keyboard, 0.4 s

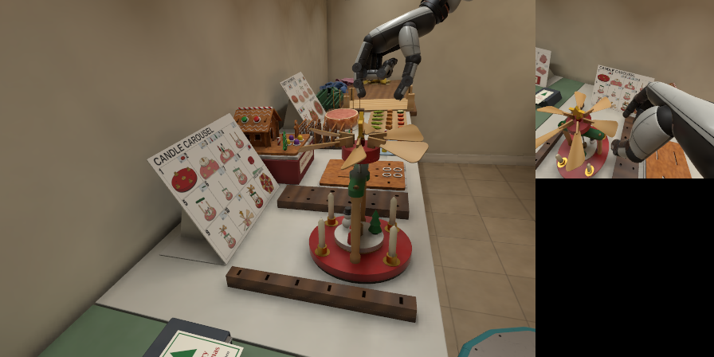R 245 140 749, -24 91 -35, -90 -7 42, 37, tips 21 26 176, 22 107 178, 9 62 105, -14 57 94, -30 55 85. Base. Camera 485, -4 41 91, 100 10 0

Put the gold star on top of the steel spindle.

> d7 f2 w12 x1
